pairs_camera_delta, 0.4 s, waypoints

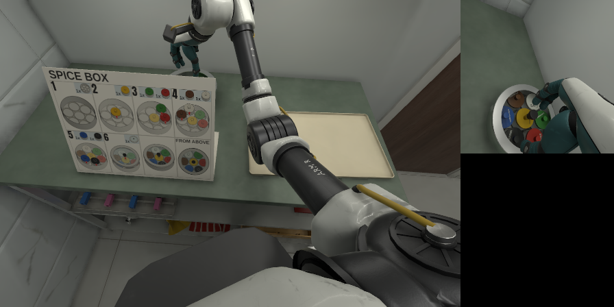R -131 -261 636, -3 52 85, -71 -61 35, 57, tips 15 11 124, 24 83 126, 7 83 125, -10 40 66, -22 40 59. Base. Camera 591, 3 -53 -85

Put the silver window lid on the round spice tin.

position x=+2 y=+11 z=-5 rotation rx=-0.6 ry=+0.1 rz=-0.2 grip=+1 thumb thumb_x=+0 thumb_y=+0 thumb_z=+0 index index_x=+0 index_y=+1 index_z=+0 ring ring_x=+0 ring_y=+0 ring_z=+0 little little_x=+0 little_y=+0 little_z=+0 | base forward=+0 left=+0 turn_left=-0.1
